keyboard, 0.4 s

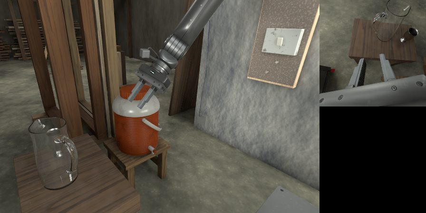R -73 235 573, -57 72 -39, -77 -29 57, 35. Camera 884, 1 40 92, 100 -2 0

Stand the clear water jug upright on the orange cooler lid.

> a64 f50 s42 k3 q6 j6
